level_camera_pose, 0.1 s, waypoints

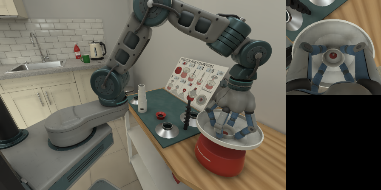R 289 322 372, 0 100 0, 61 0 -79, 61, tips 0 -39 157, 39 0 157, 0 40 157, -41 0 157. Base. Camera 468, -1 44 90, 100 3 0
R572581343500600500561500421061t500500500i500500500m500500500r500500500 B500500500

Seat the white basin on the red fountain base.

R572583343500600500561500421046t500518494i474500490m498472489r529500489 B500500501
